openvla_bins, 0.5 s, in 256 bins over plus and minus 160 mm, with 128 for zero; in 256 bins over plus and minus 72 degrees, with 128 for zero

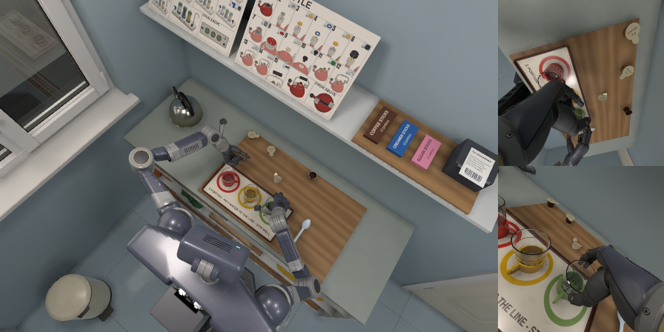R 116 189 1501, -18 28 94, 40 -86 33, 64, tips 15 7 124, 24 87 125, 6 86 125, -10 40 66, -21 39 59. L -16 -37 1470, 90 35 27, 39 -32 -86, 13, tips 15 -27 124, 15 -67 125, 6 -44 74, -10 -40 66, -21 -39 60. Base. Camera 2347, 5 -42 -91

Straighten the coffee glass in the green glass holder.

128 128 128 128 128 128 123 129 140 126 127 123 127 128 124 127 128 128 124 129 128 125 128 128 128 128 128 128 34 128 128 128 128 128 128 128 128 128 128 128 128 128 128 128 128 128 128
